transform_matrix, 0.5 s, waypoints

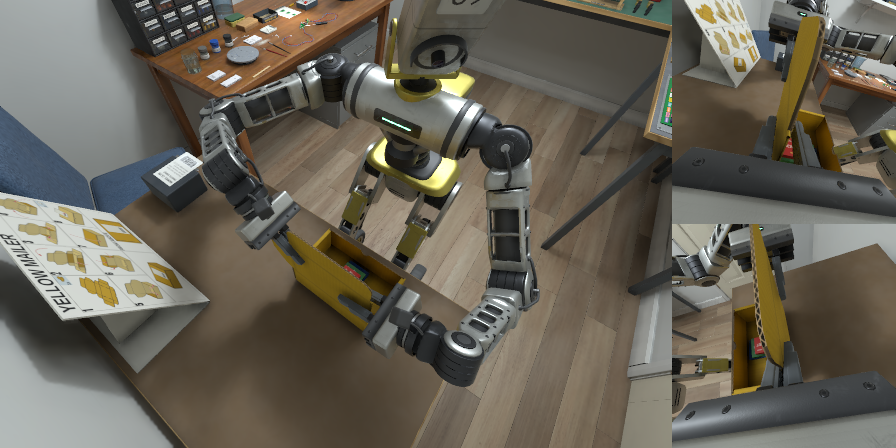R 460 1 167, 0 71 -70, 100 -3 -3, 3. L 458 119 146, -4 -95 -31, -100 3 4, 22. Base. Camera 645 219 691, -46 -33 -83, -59 81 1
right matrix: 0.044 0.999 -0.002 0.460 0.704 -0.029 0.710 0.001 0.709 -0.033 -0.704 0.167; gripper: 0.003
left matrix: 0.027 -0.999 -0.037 0.458 -0.307 0.027 -0.951 0.119 0.951 0.037 -0.306 0.146; gripper: 0.022
base: 0.000 0.000 0.000

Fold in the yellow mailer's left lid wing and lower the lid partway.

right matrix: 0.042 0.999 -0.010 0.459 0.704 -0.023 0.709 0.001 0.709 -0.036 -0.705 0.166; gripper: 0.000
left matrix: 0.031 -0.999 -0.026 0.459 -0.306 0.016 -0.952 0.118 0.951 0.037 -0.306 0.145; gripper: 0.006
